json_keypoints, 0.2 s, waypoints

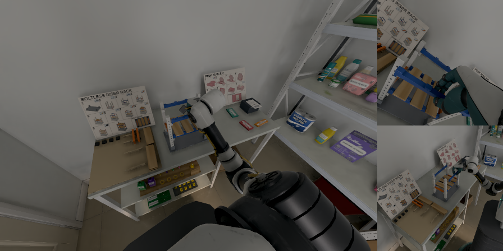R 469 -324 289, 21 -3 -98, 96 -17 21, 7, tips 14 36 124, 24 58 125, 7 58 125, -10 43 56, -22 42 51. Base. Camera 59 -48 712, 60 -37 -71, -53 -85 0
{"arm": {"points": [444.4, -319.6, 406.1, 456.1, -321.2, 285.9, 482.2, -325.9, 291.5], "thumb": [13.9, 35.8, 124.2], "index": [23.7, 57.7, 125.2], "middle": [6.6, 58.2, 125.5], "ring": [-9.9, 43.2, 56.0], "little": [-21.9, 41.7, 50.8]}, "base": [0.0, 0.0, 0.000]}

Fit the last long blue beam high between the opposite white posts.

{"arm": {"points": [448.9, -319.9, 396.1, 463.9, -322.3, 276.6, 483.2, -325.7, 280.8], "thumb": [15.9, 51.8, 119.2], "index": [21.8, 50.3, 122.5], "middle": [5.6, 49.6, 121.4], "ring": [-10.2, 42.6, 55.8], "little": [-21.3, 41.3, 51.1]}, "base": [0.0, -0.1, 0.000]}
